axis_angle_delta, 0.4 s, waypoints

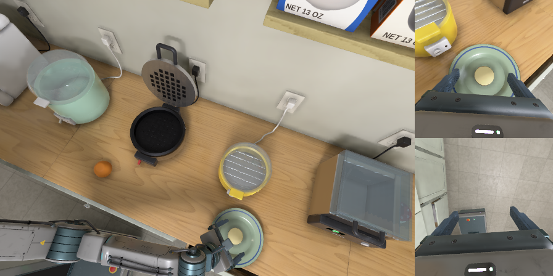R 725 -240 1084, 0 0 -100, 0 -100 0, 110. L 776 342 967, 56 40 -73, 58 -82 0, 103. Camera 664 351 1756, -4 39 -92, 98 17 3

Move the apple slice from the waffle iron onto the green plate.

right position: -0.1 0.0 0.0; rotation: -0.08 -0.98 -0.20 0.1
left position: -4.1 -1.5 4.0; rotation: 0.43 -0.19 0.88 0.1; gripper: 11.0
